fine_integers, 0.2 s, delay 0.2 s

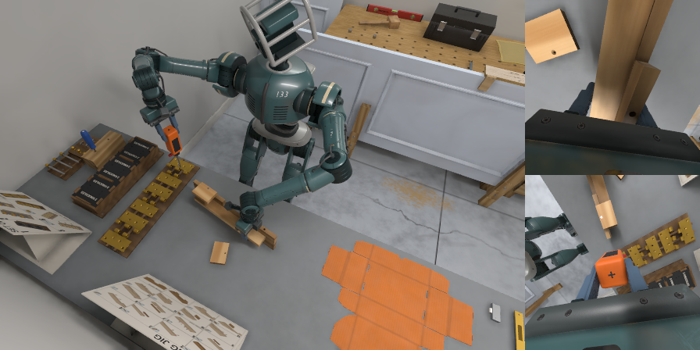R 443 -217 361, 4 16 -99, 96 -26 -1, 42. L 512 135 62, 0 0 -100, -99 17 0, 58. Base. Camera 929 385 1067, -54 -26 -80, -46 89 2
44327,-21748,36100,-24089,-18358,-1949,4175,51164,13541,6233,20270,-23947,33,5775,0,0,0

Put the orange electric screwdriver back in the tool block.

43687,-32126,35548,-26339,-15447,-1971,3211,51152,13539,6216,20285,-23955,29,1784,2,1,0
